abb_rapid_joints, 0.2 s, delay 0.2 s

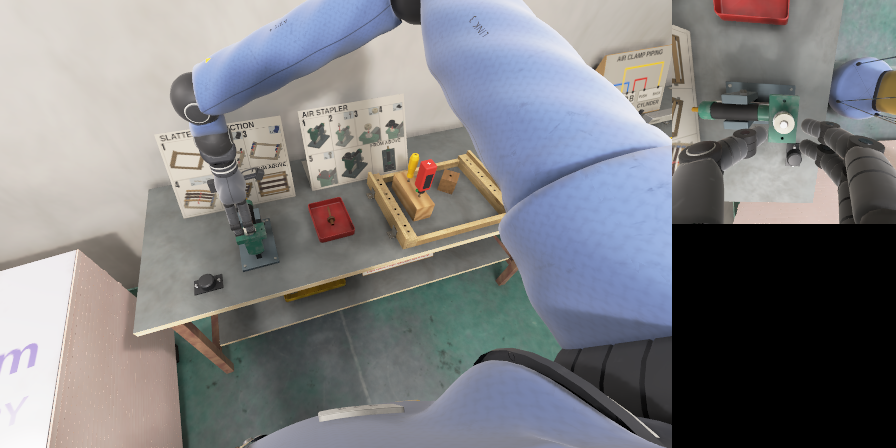R joints 102 11 -116 98 -65 9 -4, 718 68 208, -3 0 -100, -100 -1 3, 43, tips 0 -33 176, 15 32 178, -15 32 178. Torso joints 843. Base. Head -17 51. Camera 132 -26 853, 60 -18 -78, -29 -96 0
MoveAbsJ [101.5,10.9,-116.3,98.3,-64.8,9.1,-4.2], vmax, fine, tool0;
g_MoveTo 42.8;
Set_thumb [0.0,-33.4,176.4];
Set_index [15.2,31.6,178.0];
Set_middle [-15.2,32.1,178.0];
Set_torso [843.3];
Set_base [0.0,0.0,0.0];
Set_head [-16.7,50.9];

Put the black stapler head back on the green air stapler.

MoveAbsJ [101.5,4.2,-113.8,96.3,-66.1,9.7,0.9], vmax, fine, tool0;
g_MoveTo 57.2;
Set_thumb [0.0,-39.9,176.3];
Set_index [15.2,39.0,177.9];
Set_middle [-15.2,39.0,177.9];
Set_base [0.2,0.1,0.0];
